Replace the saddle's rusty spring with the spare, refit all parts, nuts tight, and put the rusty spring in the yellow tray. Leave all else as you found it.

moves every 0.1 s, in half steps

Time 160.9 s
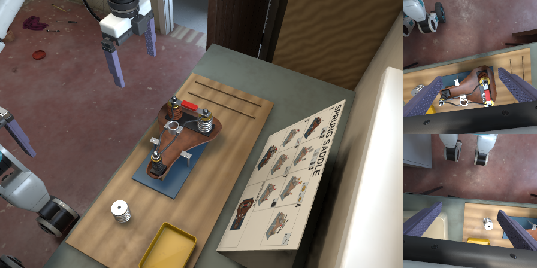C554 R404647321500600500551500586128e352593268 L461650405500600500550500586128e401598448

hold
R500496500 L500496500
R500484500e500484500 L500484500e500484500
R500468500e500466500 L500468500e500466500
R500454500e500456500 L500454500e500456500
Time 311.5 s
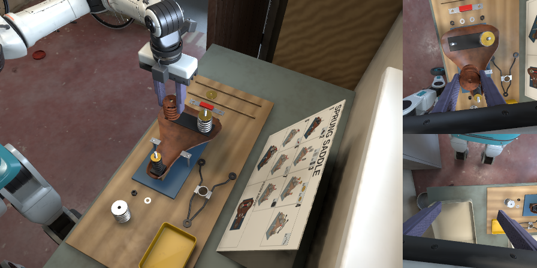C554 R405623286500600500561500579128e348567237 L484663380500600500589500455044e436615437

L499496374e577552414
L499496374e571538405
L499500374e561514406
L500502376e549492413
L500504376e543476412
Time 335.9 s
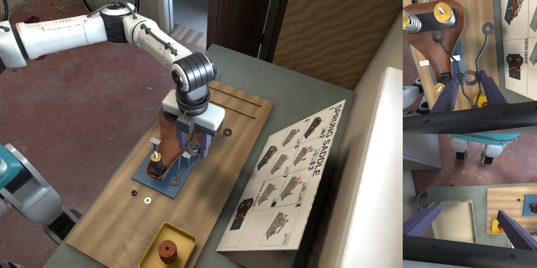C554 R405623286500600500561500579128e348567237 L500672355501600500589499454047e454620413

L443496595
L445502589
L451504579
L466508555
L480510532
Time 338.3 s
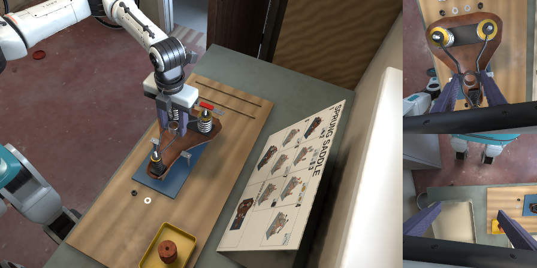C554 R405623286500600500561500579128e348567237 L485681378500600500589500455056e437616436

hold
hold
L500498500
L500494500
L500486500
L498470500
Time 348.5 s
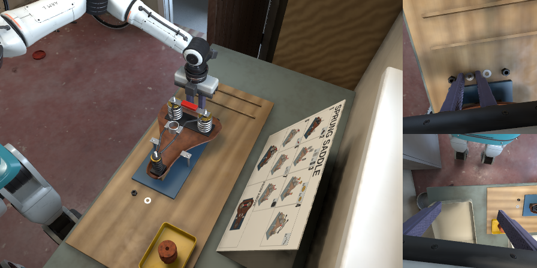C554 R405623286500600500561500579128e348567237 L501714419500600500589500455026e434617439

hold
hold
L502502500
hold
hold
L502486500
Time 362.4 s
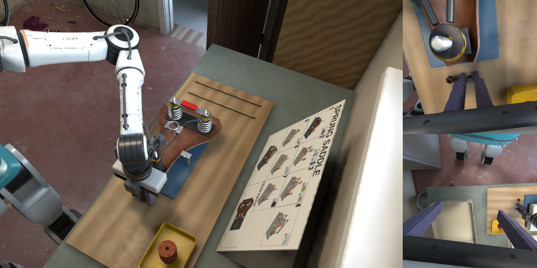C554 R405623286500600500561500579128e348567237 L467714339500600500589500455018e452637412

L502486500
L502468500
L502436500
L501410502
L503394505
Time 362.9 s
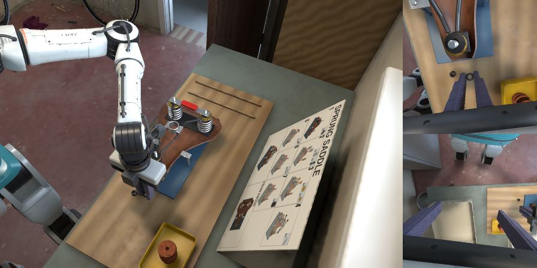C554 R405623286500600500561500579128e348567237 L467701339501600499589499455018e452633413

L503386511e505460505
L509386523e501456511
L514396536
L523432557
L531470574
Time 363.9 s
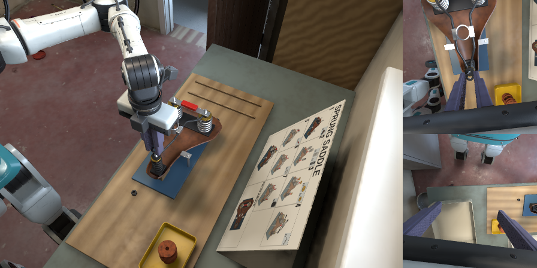C554 R405623286500600500561500579128e348567237 L474674357500600500589500455018e447621425

L500500500
L500502500
L500510500
L500518502
L500522502
L500522500
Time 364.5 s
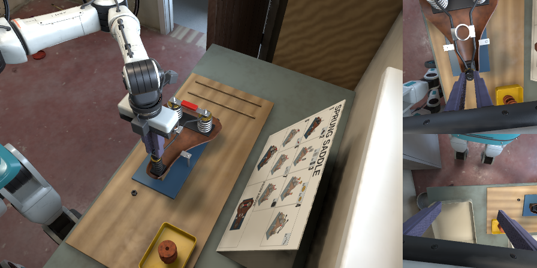C554 R405623286500600500561500579128e348567237 L474678357500600500589500455018e446621426

L500522500
L500522500
L500514500
hold
hold
L500500500500498500510
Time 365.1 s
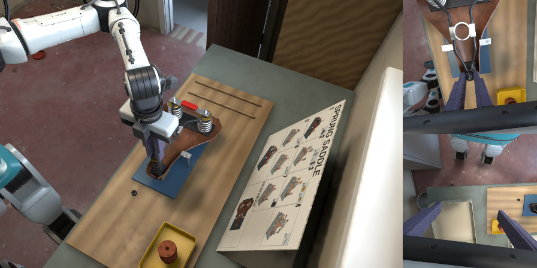C554 R405623286500600500561500579128e348567237 L474682357500600500589500455018e446622426

L500500500500498500508
L500500500500500500500
hold
hold
hold
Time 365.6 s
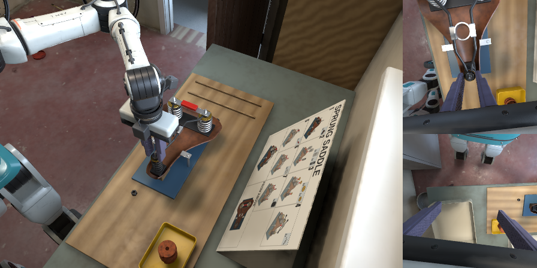C554 R405623286500600500561500579128e348567237 L474682357500600500589500455026e446622426

L500496500
L500476500
L495456495
L467456475
L439470456
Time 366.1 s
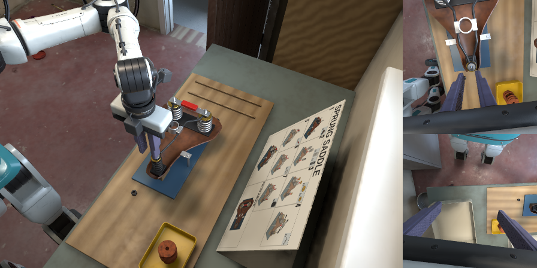C554 R405623286500600500561500579128e348567237 L470674353500600500589499455026e447621425

L432512452
L437556455
L454590468
L476606482
L488606491e496524499
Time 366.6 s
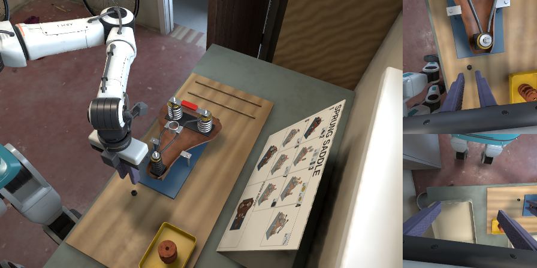C554 R405623286500600500561500579128e348567237 L457694344500600500589500455026e450628419

L495594497e496520499
L498568500e498512500
L500542500e498510500
L500518500
hold
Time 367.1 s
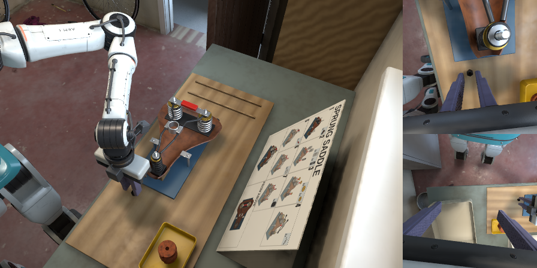C554 R405623286500600500561500579128e348567237 L457707344500600500589500455026e450632419

hold
hold
hold
L502512500
L502526500
L500532500
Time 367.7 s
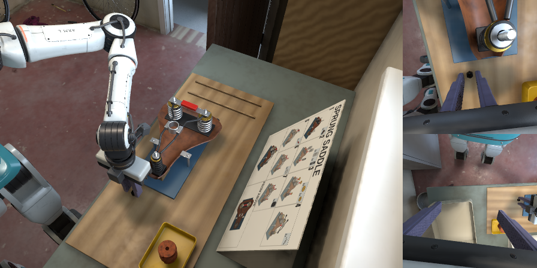C554 R405623286500600500561500579128e348567237 L457710344500600500589500455026e449632419

L500528500
L500516500
hold
hold
L500500500500498500474
hold
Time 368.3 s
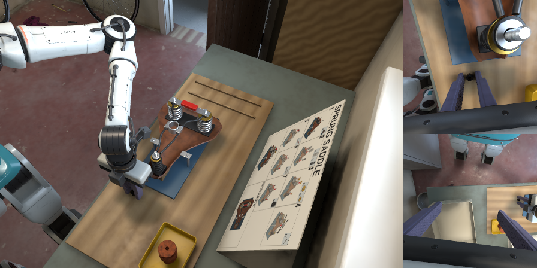C554 R405623286500600500561500579128e348567237 L457713344500600500589500455026e449634418

L500500500500500500500
hold
hold
hold
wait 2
L500484500500490500500
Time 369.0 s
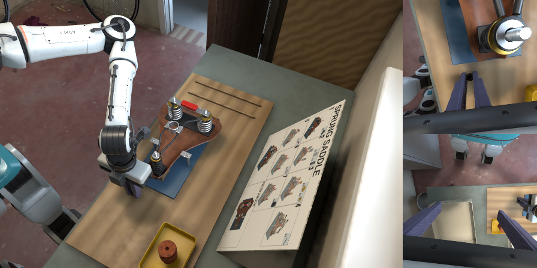C554 R405623286500600500561500579128e348567237 L457713344500600500590500456014e449634418

L500464500500474500500
L502438500500444500500
L501418502500418500500
L503408503500402500500
L505410503500394502500
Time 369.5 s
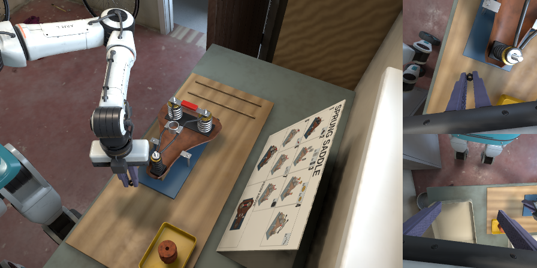C554 R405623286500600500561500579128e348567237 L458695345501600499599499513014e449629420

L509418506500392502500
L512426509501392502500
L514436512501390502500e504478499
L517448513500390500500
L521460516500392500500
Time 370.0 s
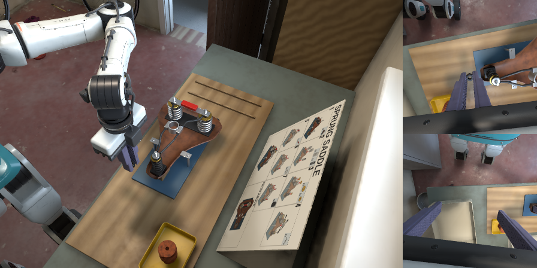C554 R405623286500600500561500579128e348567237 L460677347501600500549500587014e450624420

L525472517500392502500
L529484517500390500500
L530494522500390500500
L532498522500392500500
L532502522500394500500
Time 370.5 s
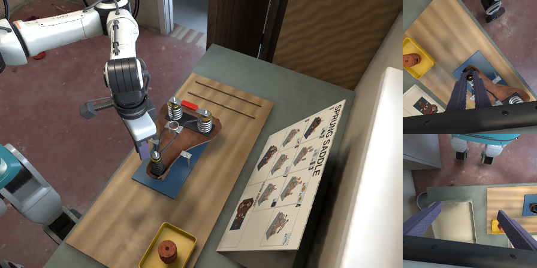C554 R405623286500600500561500579128e348567237 L469672353500600500441500581014e448622423

L530504520500398498500
L527506517500406498500
L517508513500432500500
L508510508498458500500
L503506503499480498500
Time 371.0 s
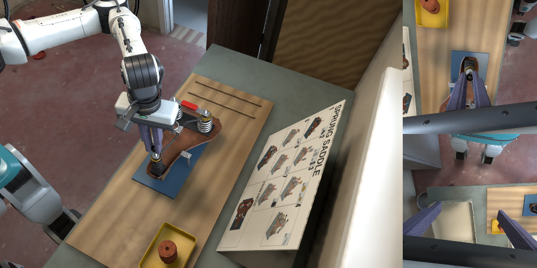C554 R405623286500600500561500579128e348567237 L474674357500600500402500521014e447622425

hold
hold
L500504500500492502500
L500506500500482502500
L500508500500476500500
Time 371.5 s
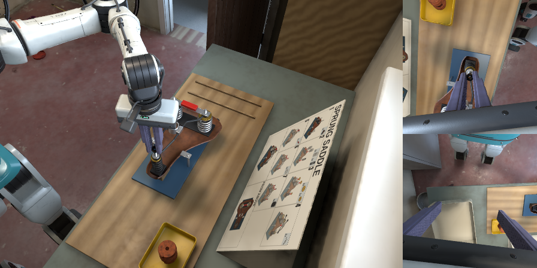C554 R405623286500600500561500579128e348567237 L474675357500600499401500512014e447622425

L500512500500476500500
L500516500500486500500
L500518500
L500516500
L500516500
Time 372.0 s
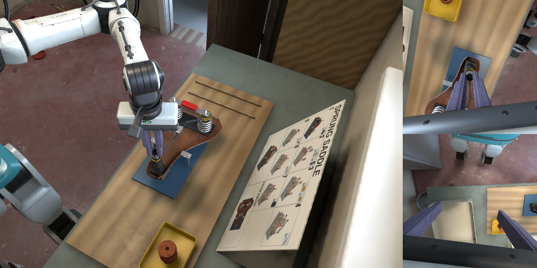C554 R405623286500600500561500579128e348567237 L474679357500600500400500501014e446623426

hold
hold
L500502500500548500500e500494502
L500502500500596500500
L500502500500612500500
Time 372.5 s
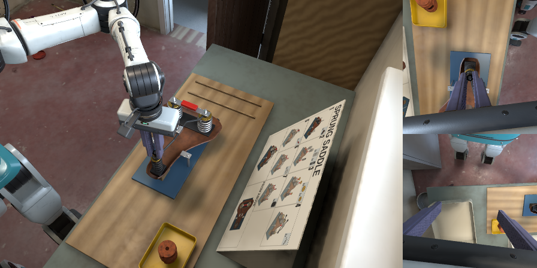C554 R405623286500600500561500579128e348567237 L474680357500600499406500535014e446622426

L500502500500614500500
L500502500500616498500
L500502500500616498500
L500502500500616500500
L500502500502614500500
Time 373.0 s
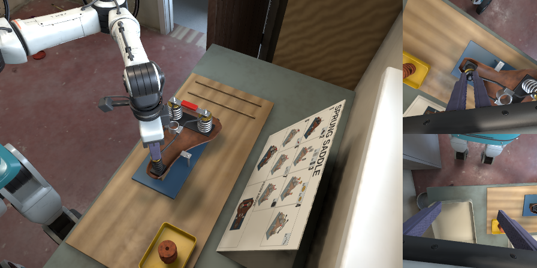C554 R405623286500600500561500579128e348567237 L474680357500600499487501599014e446623426

L500502500502614499500e502494499
L500502500500614498500
L500502500500614500500
L500502500500616500500
L500502500500616500500
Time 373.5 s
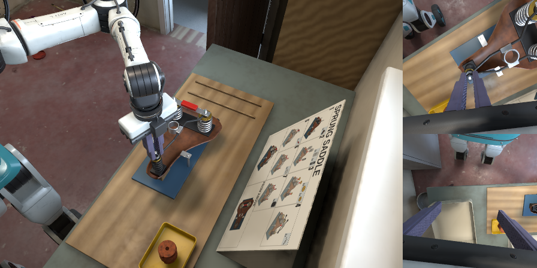C554 R405623286500600500561500579128e348567237 L474680357500600500575500566014e446622426

L500502500500614498500
L500502500500614498500
L500502500500616498500
L500502500500616498500
L500502500500614498500
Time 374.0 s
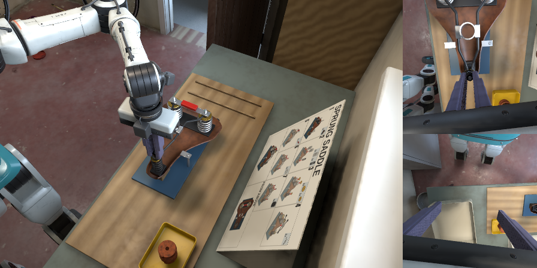C554 R405623286500600500561500579128e348567237 L474680357500600499589500454014e446623426

L500502500500614498500
L500502500500616498500e500494500
L500502500500616500500
L500502500500614500500
L500502500500614498500
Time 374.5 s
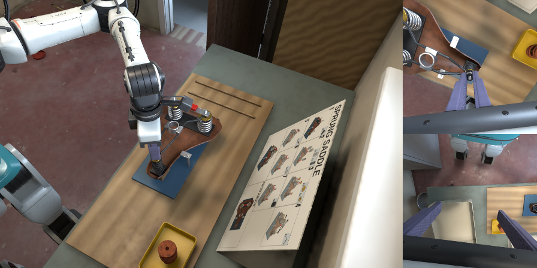C554 R405623286500600500561500579128e348567237 L475680357500600499501499400014e446622426

L500502500500614498500
L500502500500614500500
L500502500502608500500
L500502500500568500500
L500502500500524500500
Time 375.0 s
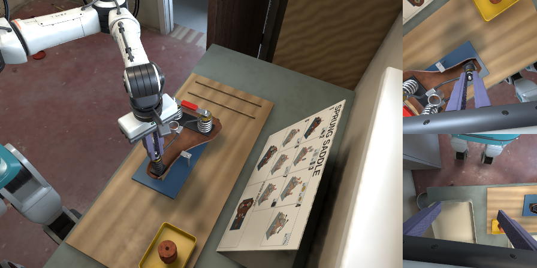C554 R405623286500600500561500579128e348567237 L475680357500600500420500440014e446622426

hold
hold
L500502500500498500510
hold
hold
hold
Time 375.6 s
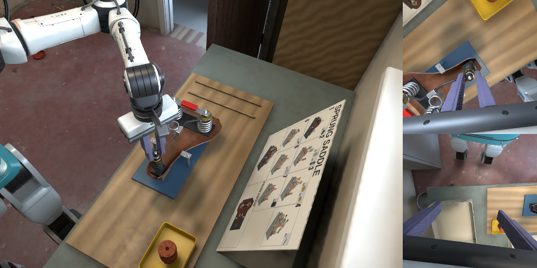C554 R405623286500600500561500579128e348567237 L474680357500600500419500441024e446623426

hold
hold
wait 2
L500500500500452500500
L500500500500404500500
L500500500500386500500e500496502
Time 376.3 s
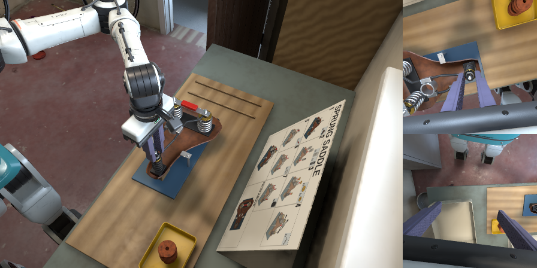C554 R405623286500600500561500579128e348567237 L474680357500600500454500411024e446623426

L500500500500384500500
L500498500500384500500
L500500500500386500500
L500500500500386500500
L500500500500384500500
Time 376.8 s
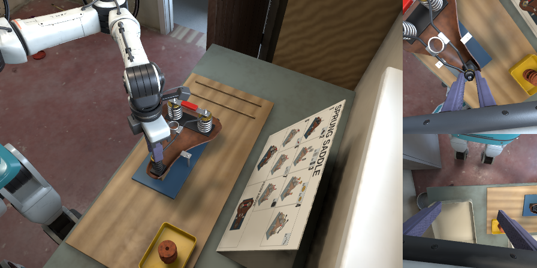C554 R405623286500600500561500579128e348567237 L475680357500600500549500413024e446623426

L500500500500384500500
L500500500500384500500e499496504
L500500500500386500500
L500498500500386500500
L500500500500384500500
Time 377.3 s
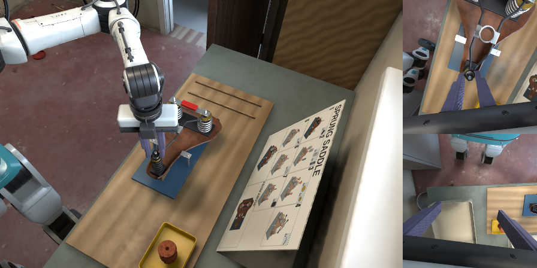C554 R405623286500600500561500579128e348567237 L475680357501600500600499503024e446622426

L500500500500384500500
L500500500498386500500
L500500500498386500500
L500500502500384502500
L500500500500384502500e502494499
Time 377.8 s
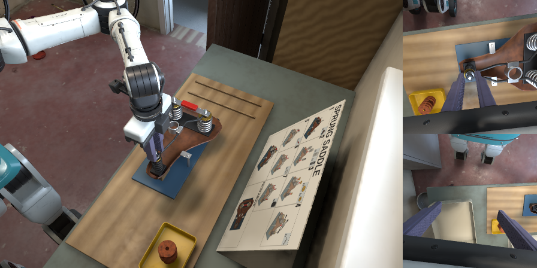C554 R405623286500600500561500579128e348567237 L474680357500600500533500594024e446623426

L500500500500384500500
L500498500500384500500
L500500500498386500500
L500500500498386500500
L500500500500384500500
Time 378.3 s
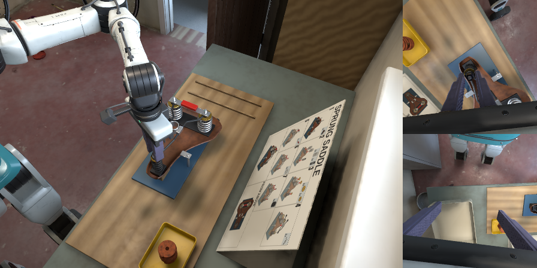C554 R405623286500600500561500579128e348567237 L474680357501600500432501573024e446622426

L500500500500392500476
L500500500500434500500
L500500500500478500500
hold
hold
hold
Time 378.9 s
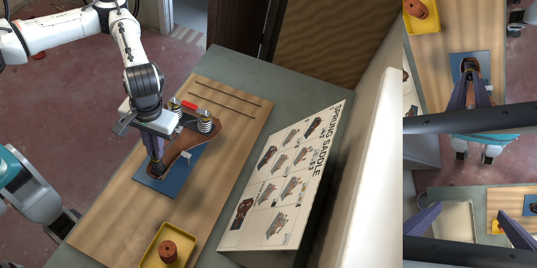C554 R405623286500600500561500579128e348567237 L475680357501600500408500540014e446623426

L500500500500548500500
L500500500500596500500
L500500500500614500500
L500500500500614500500e500494500
L500500500500616500500
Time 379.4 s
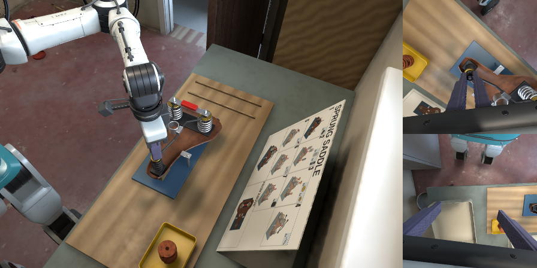C554 R405623286500600500561500579128e348567237 L475680357501600500474501597014e446622426

L500500500500616500500
L500500500502616500500
L500500500502616500500
L500500500500614500500
L500500500500614500500
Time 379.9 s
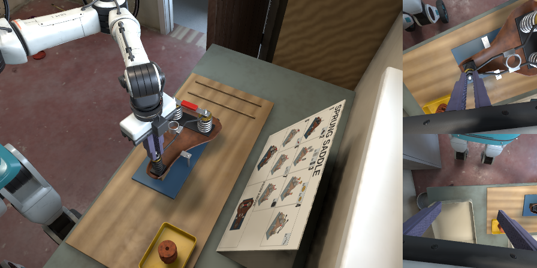C554 R405623286500600500561500579128e348567237 L475680357500600499574500567014e446623426

L500500500500616498500
L500500500500616498500
L500500500500616500500e500496502
L500500500500616500500
L500500500500614498500
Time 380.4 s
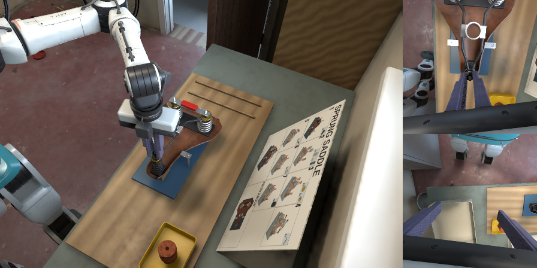C554 R405623286500600500561500579128e348567237 L474680357500600499594500465014e446622426

L500500500500614498500
L500500500500616498500
L502500500500616498500
L502500500500616500500
L502500500500616500500e499492504
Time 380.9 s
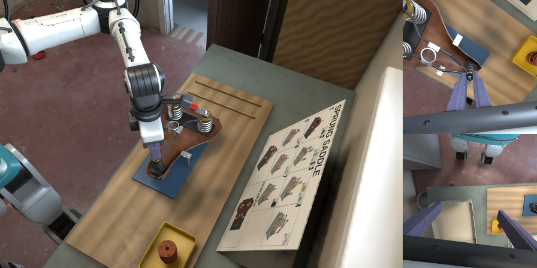C554 R405623286500600500561500579128e348567237 L474680357500600500512500401014e446623426

L502500500500614498500
L502500500500614498500
L500500500500616500500
L500500500500608500510
L500500500500566500500
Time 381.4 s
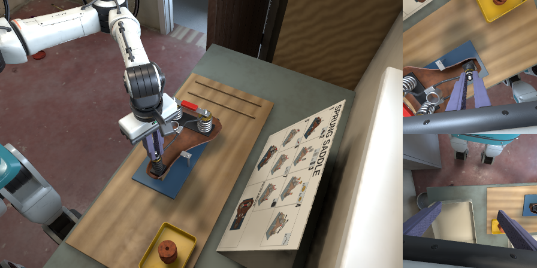C554 R405623286500600500561500579128e348567237 L474680357500600500426500433014e446622426

L500500500500524500500
hold
hold
hold
L500500500500450500500
L500500500500402500500
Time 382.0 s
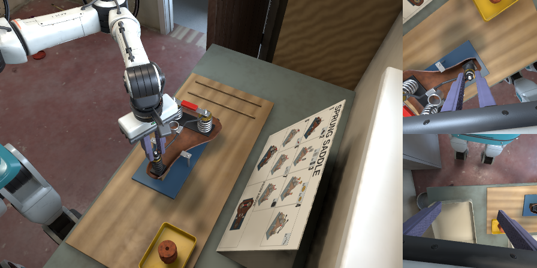C554 R405623286500600500561500579128e348567237 L474680357500600500429500430024e446622426

L500500500500386500500
L500500500500386500500
L500500500500386500500
L500500500500384500500
L500500500500384500500e500494502
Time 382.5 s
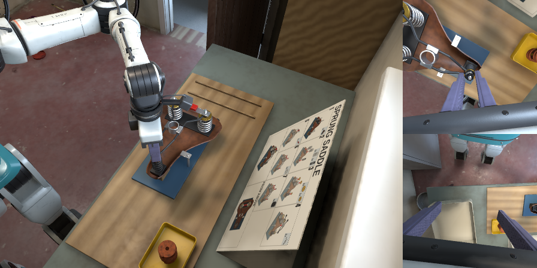C554 R405623286500600500561500579128e348567237 L475680357500600500528500404024e446623426

L500500500500386500500
L500500500500386500500
L500502500500384500500
L500500500500384500500
L500500500500384500500
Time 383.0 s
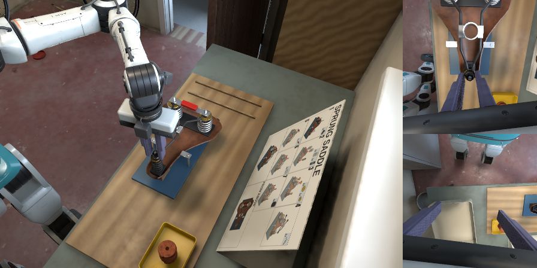C554 R405623286500600500561500579128e348567237 L475680357500600500598499481024e446622426

L500500500500386500500
L500500500500386500500
L500500500500384502500
L500500500500384502500e502494499
L500500500500386500500
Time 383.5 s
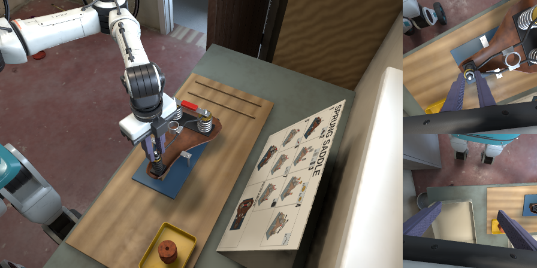C554 R405623286500600500561500579128e348567237 L475680357500600500570500571024e446622426

L500498500500386500500
L500500500498384500500
L500502500500384500500
L500500500500384500500
L500500500498384500500
